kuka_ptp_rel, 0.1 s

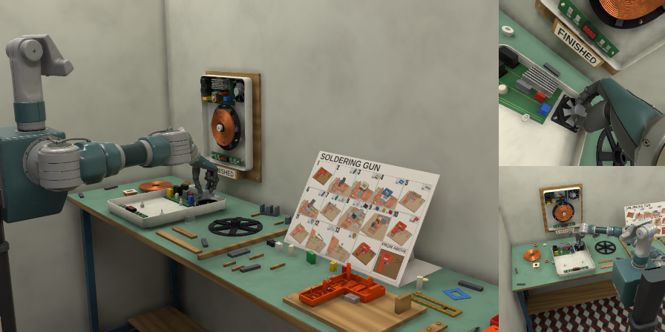R joints 90 -6 -98 53 -120 65 -113, 690 168 79, 1 1 -100, 100 2 1, 20, tips 15 28 124, 24 62 126, 6 65 125, -11 43 56, -22 41 51. Torso joints 614. Base. Camera -392 -1460 605, 60 77 -22, 78 -62 -1

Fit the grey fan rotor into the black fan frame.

PTP_REL {A1 -0.99, A2 -0.92, A3 0.67, A4 -2.42, A5 -0.30, A6 0.24, A7 -0.74}
GRIP(5.0)
SET_torso({t1 1.2})
